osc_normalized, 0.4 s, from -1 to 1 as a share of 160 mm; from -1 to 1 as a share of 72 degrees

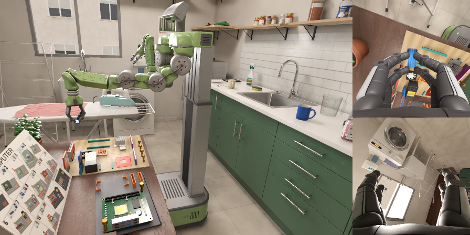R 221 -633 1228, 24 -75 -62, 74 56 -39, 126, tips 18 -74 147, 18 74 147, -18 74 147, -18 -74 147. L 679 73 919, 0 0 -100, -96 -29 0, 6, tips 18 11 145, 18 -11 146, -18 -11 145, -18 14 146. Base. Camera 459 1365 1381, -28 -90 -34, -96 28 4

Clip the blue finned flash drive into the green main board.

[0.000, 0.000, 0.000, 0.000, 0.000, 0.000, -1.00, 0.000, 0.000, 0.000, 0.000, 0.000, 0.000, 0.000, 0.000, 0.000, 0.000, 0.000, 0.000, -0.124, 0.323, 0.084, 0.002, -0.001, -0.020, 1.00, 0.000, 0.000, 0.000, 0.000, 0.000, 0.000, 0.000, 0.000, 0.000, 0.000, 0.000, 0.000, 0.000, 0.000, 0.000]
